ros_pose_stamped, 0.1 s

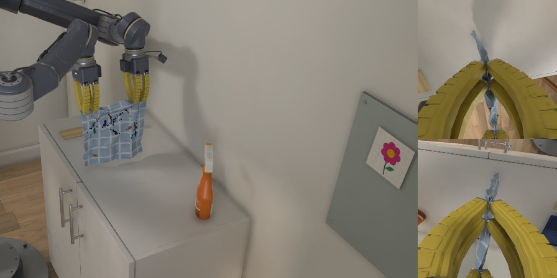R 530 -53 1031, 12 -12 -99, -69 70 -17, 0. L 651 67 1032, 12 -13 -98, 69 -70 18, 0. Camera 1129 -1434 1907, -13 83 -54, 97 21 9
right_pose: {position: {x: 0.5296, y: -0.0525, z: 1.0309}, orientation: {x: -0.378, y: 0.922, z: -0.079, w: 0.033}}
right_gripper: {position: 0.0003}
left_pose: {position: {x: 0.6505, y: 0.0673, z: 1.0316}, orientation: {x: 0.921, y: 0.379, z: 0.033, w: 0.082}}
left_gripper: {position: 0.0002}

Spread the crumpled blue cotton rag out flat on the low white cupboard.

right_gripper: {position: 0.0005}
left_pose: {position: {x: 0.6504, y: 0.0672, z: 1.0317}, orientation: {x: 0.921, y: 0.379, z: 0.033, w: 0.082}}
left_gripper: {position: 0.0009}
